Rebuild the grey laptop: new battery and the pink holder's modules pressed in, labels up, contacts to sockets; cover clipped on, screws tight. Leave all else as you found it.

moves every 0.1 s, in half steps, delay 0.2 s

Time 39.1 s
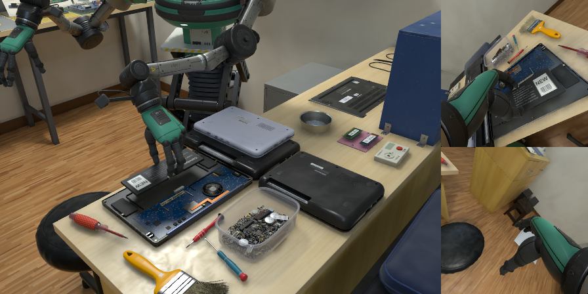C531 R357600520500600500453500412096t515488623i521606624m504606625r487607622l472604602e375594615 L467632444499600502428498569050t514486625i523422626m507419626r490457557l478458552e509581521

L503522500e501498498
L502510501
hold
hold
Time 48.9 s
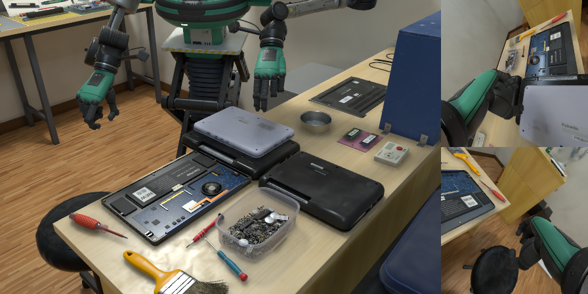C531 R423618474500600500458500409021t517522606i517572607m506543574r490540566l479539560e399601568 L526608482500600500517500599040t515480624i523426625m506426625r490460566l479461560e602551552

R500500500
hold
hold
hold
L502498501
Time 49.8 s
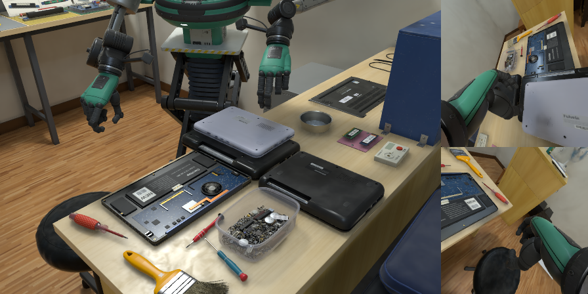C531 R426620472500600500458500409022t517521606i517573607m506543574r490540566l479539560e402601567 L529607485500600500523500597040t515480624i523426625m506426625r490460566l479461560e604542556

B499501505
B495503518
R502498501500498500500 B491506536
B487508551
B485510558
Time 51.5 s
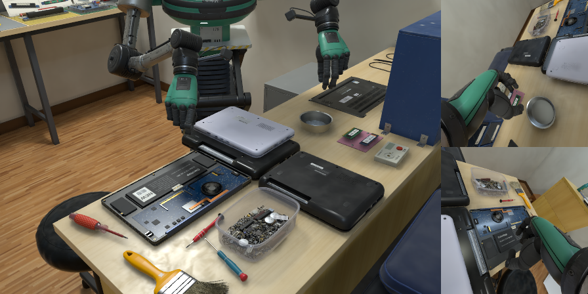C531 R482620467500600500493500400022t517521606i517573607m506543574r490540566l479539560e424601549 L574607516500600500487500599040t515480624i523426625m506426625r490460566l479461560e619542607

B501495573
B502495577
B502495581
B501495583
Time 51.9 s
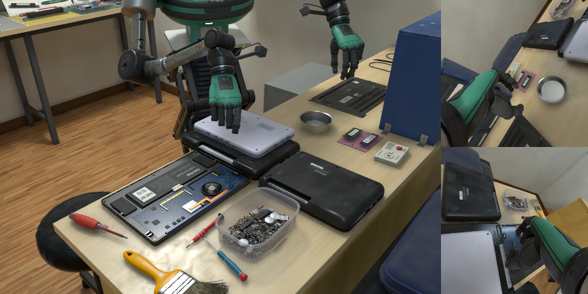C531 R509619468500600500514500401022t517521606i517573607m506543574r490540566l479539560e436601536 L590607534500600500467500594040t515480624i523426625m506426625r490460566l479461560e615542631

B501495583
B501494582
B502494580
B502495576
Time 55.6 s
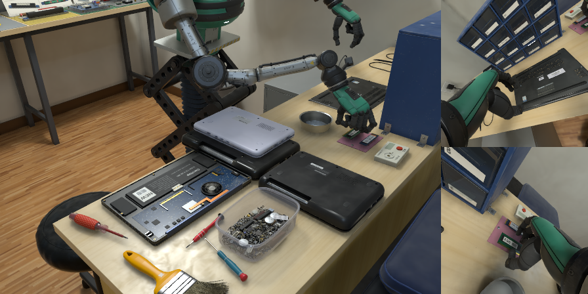C531 R594642501500600500572500430022t517521606i517573607m506543574r490540566l479539560e491600516 L610607605500600500417500556040t515480624i523426625m506426625r490460566l479461560e570542700

hold
R500506500
R499514502
R499516502
R500514500
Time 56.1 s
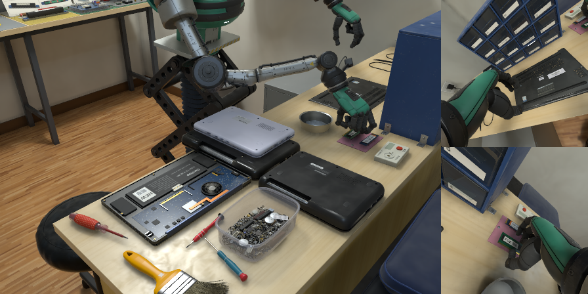C531 R594643501500600500572500430022t517521606i517573607m506543574r490540566l479539560e491600517 L610607605500600500417500556040t515480624i523426625m506426625r490460566l479461560e570542700

hold
hold
hold
hold
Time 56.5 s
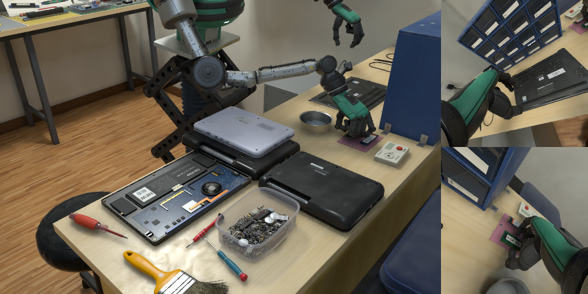C531 R594645501500600500572500430022t517521606i517573607m506543574r490540566l479539560e490601517 L610607605500600500417500556040t515480624i523426625m506426625r490460566l479461560e570542700

Rt500503500i500498501
Rt500505500i500496501
Ri500495500
Ri501495500
Ri501495500
Rt500498500i500499500
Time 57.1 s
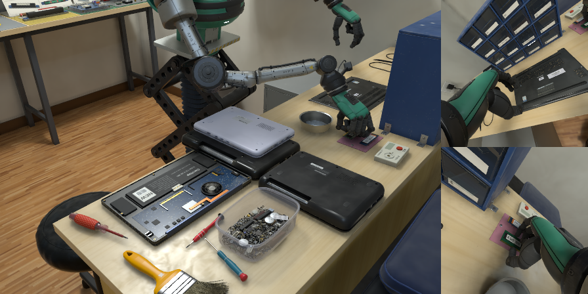C531 R594645501500600500572500430016t517525606i517569608m506543574r490540566l479539560e490601517 L610607605500600500417500556040t515480624i523426625m506426625r490460566l479461560e570542700

Rt500500499i500498499m500500499r500500499l500500499
Rt500503499i500497498m500500497r500500497l500500497
Rt501505499i501496498l501500497
Rm500500497r500500497
Ri501495499m500500497r500500497l501501498
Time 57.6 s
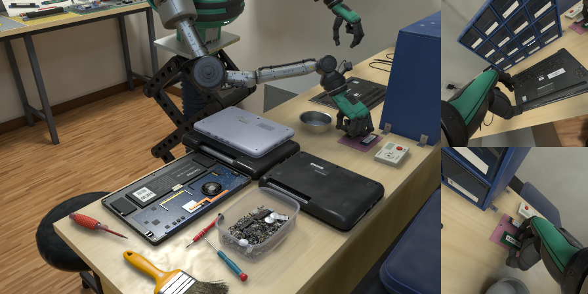C531 R594645501500600500572500430015t517525606i517566607m506543573r490540565l478539559e490601517 L610607605500600500417500556040t515480624i523426625m506426625r490460566l479461560e570542700

Rm500500497r500500497l500500498
Rm500500497r500500497l500500498
Rm500500497r500501498l500500498
hold
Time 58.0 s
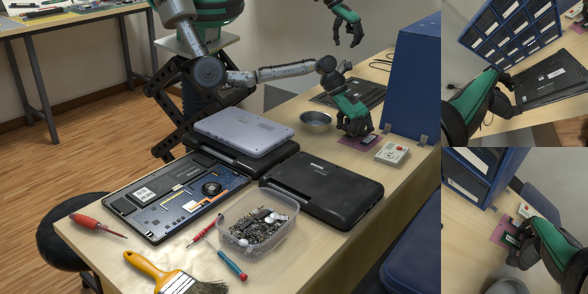C531 R593645501500600500572500430014t517526607i518566608m506543569r490540561l479540555e490601517 L610607605500600500417500556040t515480624i523426625m506426625r490460566l479461560e570542700

R500496500
R500474500m500501499r500501499l500501499
R498446499
R494424498
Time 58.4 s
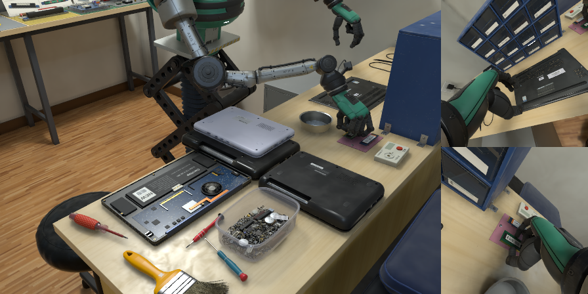C531 R593645502500600500572500430014t518526607i518566608m506543566r490541559l479540554e490601517 L610607605500600500417500556040t515480624i523426625m506426625r490460566l479461560e570542700

R487418494t500504498i501494497m500500499r499501499
R464434478t500506498i501493497m500500498r499501498l500501499
R437454460e449496461
R417478446
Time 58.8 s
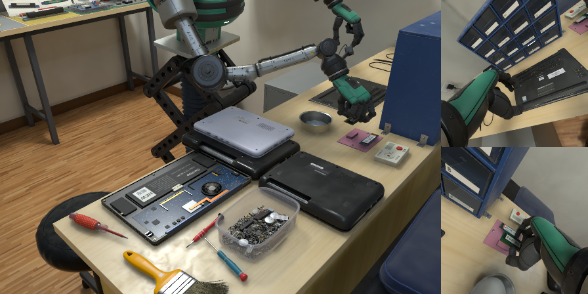C531 R592631501500600500572500430014t518526607i518566608m506544565r490542558l478541553e491599515 L610607605500600500417500556040t515480624i523426625m506426625r490460566l479461560e570542700

R411492441
R408502442
R408502442t499505498m500501499r500501499l500500499
R408500442500498500500
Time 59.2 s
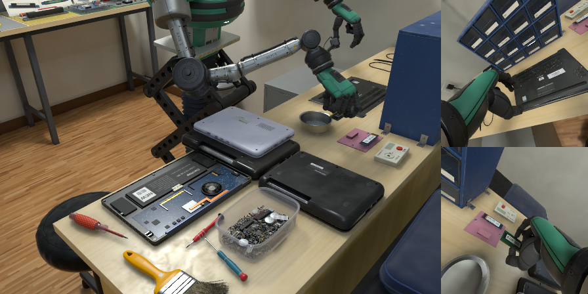C531 R577625491500600500572500430014t518526607i517566608m506544563r490542557l478542552e477599507 L610607605500600500417500556040t515480624i523426625m506426625r490460566l479461560e570542700

R408500442
R408500442e407468479
R408500442
R410500443
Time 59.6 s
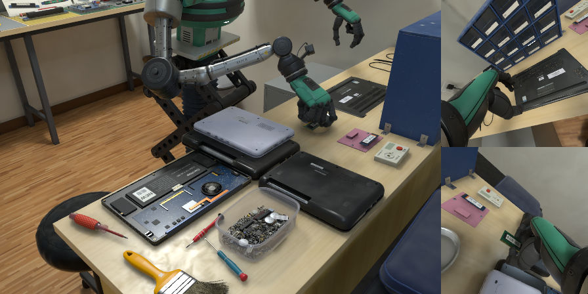C531 R557625479500600500572499431015t517526607i517566608m506545563r490543556l478542551e457597502 L610607605500600500417500556040t515480624i523426625m506426625r490460566l479461560e570542700

R410502443
R408500442
R411498441
R411498441
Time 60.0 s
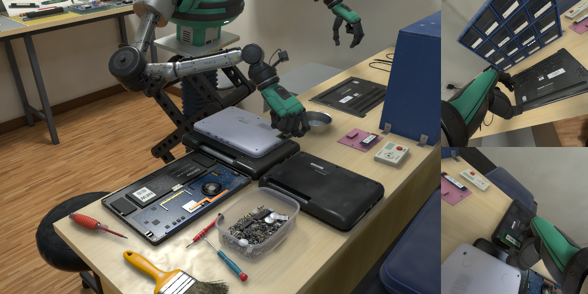C531 R538625466500600500572499431015t517526607i517566608m506545563r490543556l478542551e437588500 L610607605500600500417500556040t515480624i523426625m506426625r490460566l479461560e570542700

R410500443500498503500
R410500443
R410500440
R410500440500500500500
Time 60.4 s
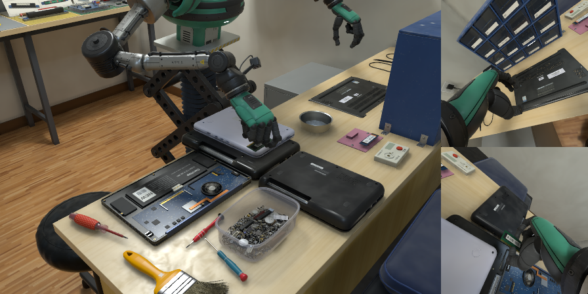C531 R519625454500600500573500431015t517526607i517566608m506545563r490543556l478542551e422578502 L610607605500600500417500556040t515480624i523426625m506426625r490460566l479461560e570542700

R410500440
R408500442
R408502442
R411506441
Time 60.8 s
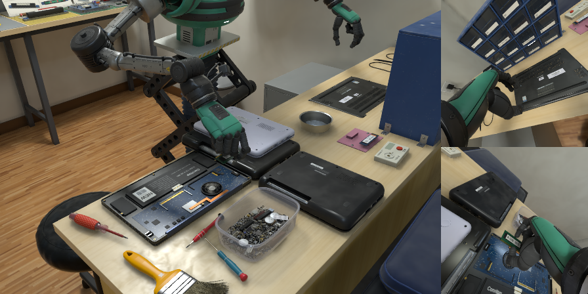C531 R500625442500600500573500432015t517526607i517566608m506545563r490543556l478542551e414578508 L610607605500600500417500556040t515480624i523426625m506426625r490460566l479461560e570542700

R419518447
R443544462
R471568479
R491572492
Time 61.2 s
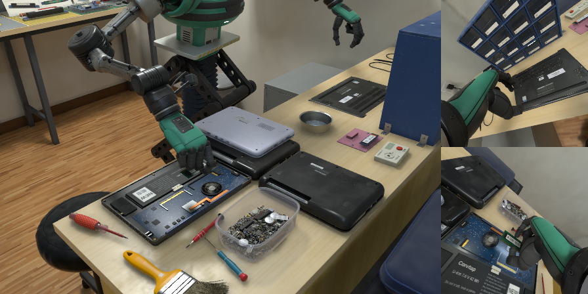C531 R481627430500600500573500432015t517526607i517566608m506545563r490543556l478542551e411578512 L610607605500600500417500556040t515480624i523426625m506426625r490460566l479461560e570542700

R498560499
R500534500
hold
hold
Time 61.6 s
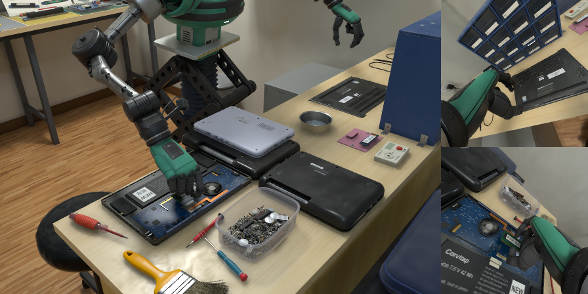C531 R477640427500600500573501432015t517526607i517566608m506545563r490543556l478542551e413581512 L610607605500600500417500556040t515480624i523426625m506426625r490460566l479461560e570542700

hold
hold
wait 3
R490502502495498496500
R479504504491498495500
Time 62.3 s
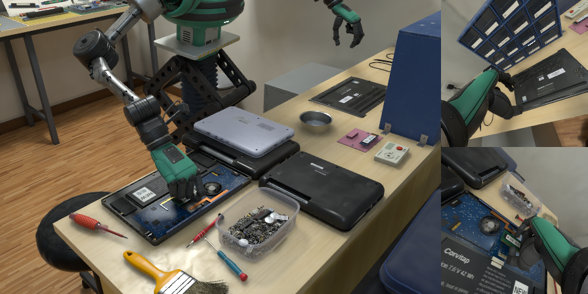C531 R477642427500600500573500432015t517526607i517566608m506545563r490543556l478542551e414582512 L610607605500600500417500556040t515480624i523426625m506426625r490460566l479461560e570542700

R471506505488498496500
R471506505488498496500
R479510504
R489510501496500499500
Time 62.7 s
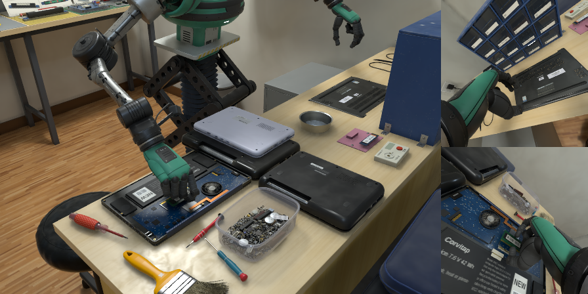C531 R472643428503600493574494433015t517526607i517566608m506545563r490543556l478542551e412583516 L610607605500600500417500556040t515480624i523426625m506426625r490460566l479461560e570542700

R497508500
hold
hold
hold
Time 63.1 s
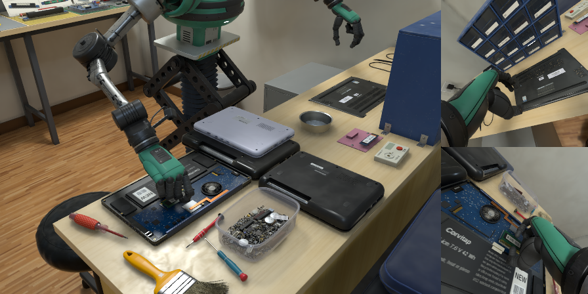C531 R470644428503599490574491433014t517527606i517566608m506545563r490543556l478542551e411585520 L610607605500600500417500556040t515480624i523426625m506426625r490460566l479461560e570542700

R497506500
R497508500501502498500
Ri501492496
R497508500
hold
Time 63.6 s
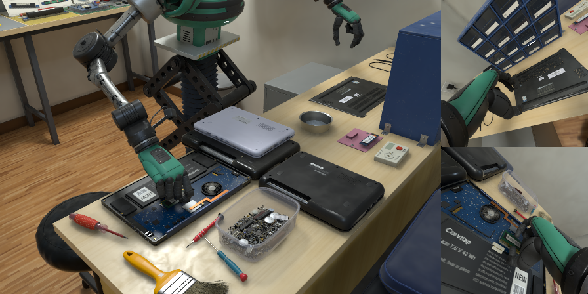C531 R470644428504600491573491433014t517527606i517567609m506545563r490543556l478542551e411585520 L610607605500600500417500556040t515480624i523426625m506426625r490460566l479461560e570542700

hold
R497508503500496497500
R496508505499492494500
Re495498503
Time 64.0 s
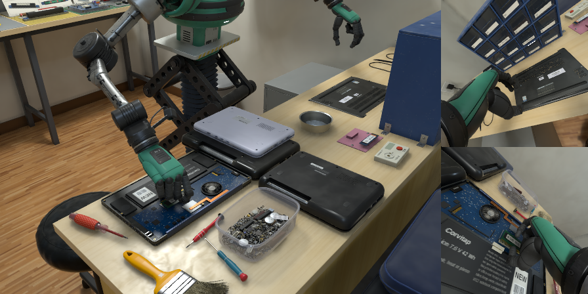C531 R470644428504600491574491433014t517527606i517567609m506545563r490543556l478542551e411585520 L610607605500600500417500556040t515480624i523426625m506426625r490460566l479461560e570542700

hold
hold
Rt499503500
R496508502
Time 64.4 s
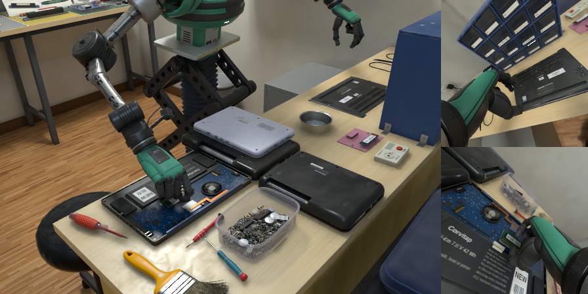C531 R470644428506599491575489435014t517528605i517567609m506545563r490543556l478542551e410584520 L610607605500600500417500556040t515480624i523426625m506426625r490460566l479461560e570542700

R495510503501498496500
R493510505499496492500
hold
hold
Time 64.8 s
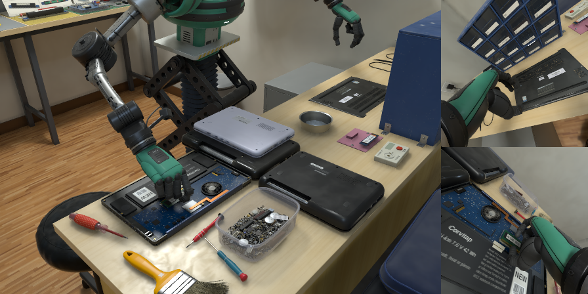C531 R470644428508599491576488436014t517528606i517567609m506545563r490543556l478542551e410585520 L610607605500600500417500556040t515480624i523426625m506426625r490460566l479461560e570542700

hold
hold
R495508503
hold
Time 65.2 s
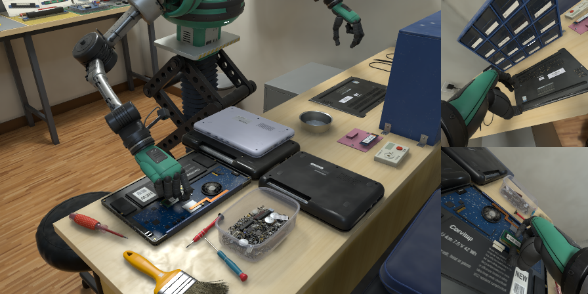C531 R470644429510599491576486436014t517528606i517567609m506545563r490543556l478542551e410585521 L610607605500600500417500556040t515480624i523426625m506426625r490460566l479461560e570542700

R496506502501500498500
hold
hold
R500500500500500500500
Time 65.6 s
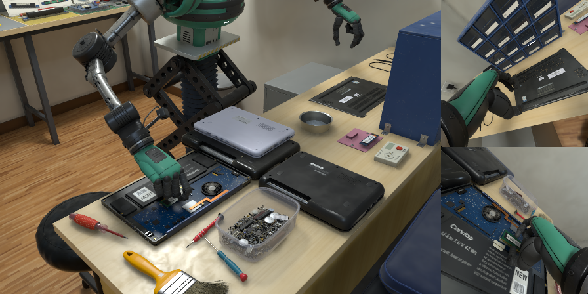C531 R469644429510599491576487436014t517527606i517567609m506545563r490543556l478542551e410585521 L610607605500600500417500556040t515480624i523426625m506426625r490460566l479461560e570542700

hold
hold
hold
R500500500
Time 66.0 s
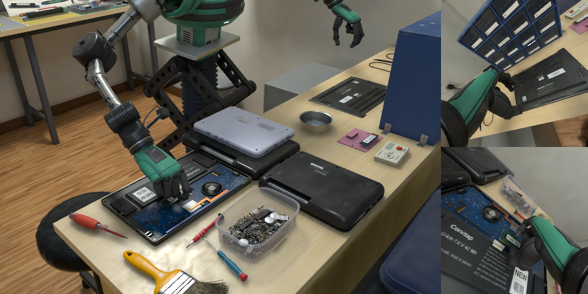C531 R469644429510599491576487436014t517527607i517567608m506545563r490543556l478542551e410585521 L610607605500600500417500556040t515480624i523426625m506426625r490460566l479461560e570542700

hold
hold
hold
hold
Rt500502499i501496498
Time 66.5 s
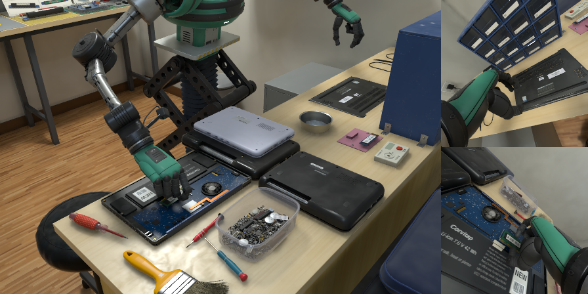C531 R469643429510599491576487436014t517527607i517566608m506545563r490543556l478542551e410585521 L610607605500600500417500556040t515480624i523426625m506426625r490460566l479461560e570542700

Rt500499500i500501500
hold
Rt500498500i500502500
Rt500497500i500503500
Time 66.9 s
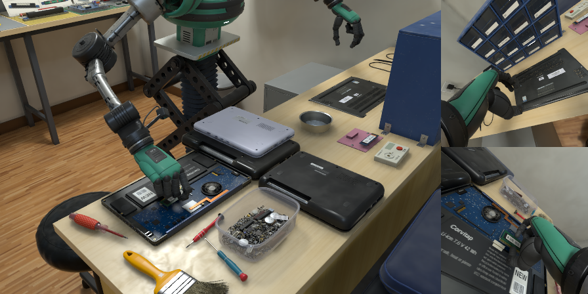C531 R469643429510599491576487436015t517526607i517567608m506545563r490543556l478542551e410585521 L610607605500600500417500556040t515480624i523426625m506426625r490460566l479461560e570542700

Rt499495501i499504500
Rt499494501
hold
Rt500496500i500501500
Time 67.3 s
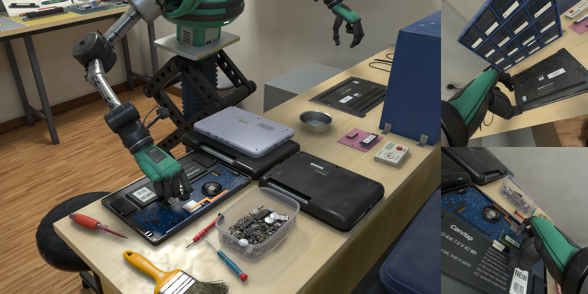C531 R470643429510599491576487436019t517524606i517570608m506545563r490543556l478542551e410585521 L610607605500600500417500556040t515480624i523426625m506426625r490460566l479461560e570542700

hold
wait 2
R499500502t500498501
R499496502
R500494500503502503500t500499501
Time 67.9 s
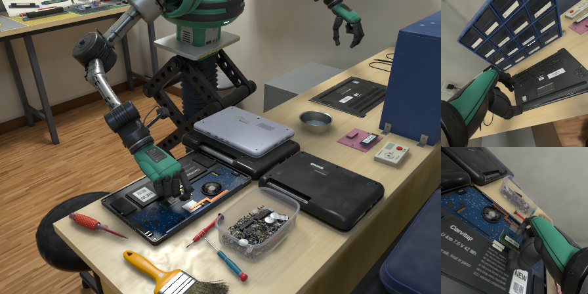C531 R470643429510599491576487436024t516520606i517572608m506545563r490543556l478542551e410585521 L610607605500600500417500556040t515480624i523426625m506426625r490460566l479461560e570542700

R503494497508506509500
R507494495511510512500t500502500m500499505r500498503l501498502
R507496495513510513500t500503499i500500499m500498507r500497504l500499503
R504496495508508509500m500498507r500498506l501498505
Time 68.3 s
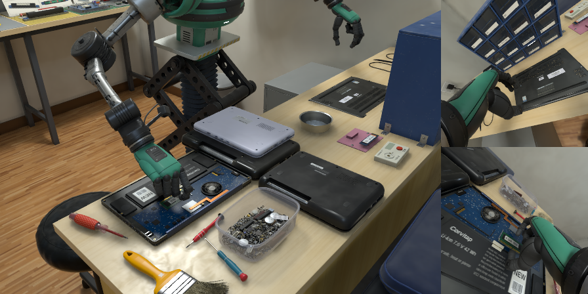C531 R469642429507600494575491434025t516519607i517572608m506545563r490543556l478542551e410584519 L610607605500600500417500556040t515480624i523426625m506426625r490460566l479461560e570542700

Rm500500506
Rm500500504l500500502
Rm500500503r500500502l500500502
Rr500500502l501499502
